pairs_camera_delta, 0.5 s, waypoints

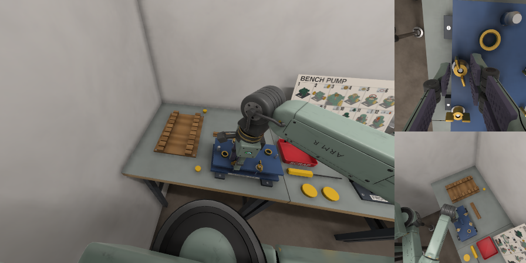R 142 107 470, 0 67 74, 12 -74 67, 27. Base. Camera 519, 0 -67 -74

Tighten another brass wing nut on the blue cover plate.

position x=+4 y=-17 z=-19 rotation rx=+0.0 ry=-3.0 rz=-3.3 | base forward=+0 left=+0 turn_left=+0.0
